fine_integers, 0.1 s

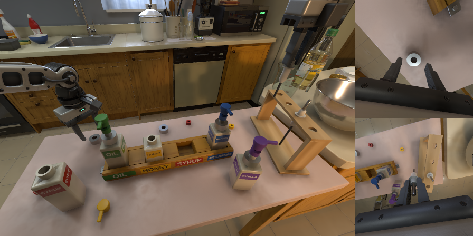R 434 -379 299, 1 -1 -100, 2 -100 1, 15. L 548 205 51, 0 0 -100, -70 72 0, 54. Base. Camera 123 -18 424, 75 -16 -64, -21 -98 0
43446,-37933,29874,31359,252,83,1481,54823,20466,5138,-11850,29082,-50,5407,0,0,0

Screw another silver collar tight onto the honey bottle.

43127,-32671,30754,31406,249,47,1092,54820,20476,5131,-11850,29082,-57,5407,-3,-5,2
